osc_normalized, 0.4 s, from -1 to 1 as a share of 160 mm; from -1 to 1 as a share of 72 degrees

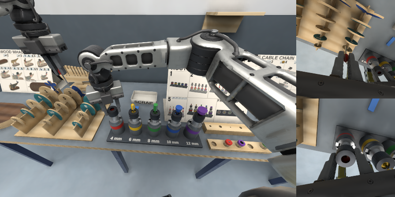R 420 69 156, 0 0 -100, 18 -98 0, 39. L 547 244 287, 0 0 -100, -8 -100 0, 10. Base. Camera 122 -17 462, 73 -16 -66, -21 -98 0

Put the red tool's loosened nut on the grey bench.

[0.001, -0.002, 0.013, 0.001, 0.000, 0.477, 1.00, 0.000, 0.000, 0.000, 0.000, 0.000, 0.000, 1.00, 0.000, 0.000, 0.000]
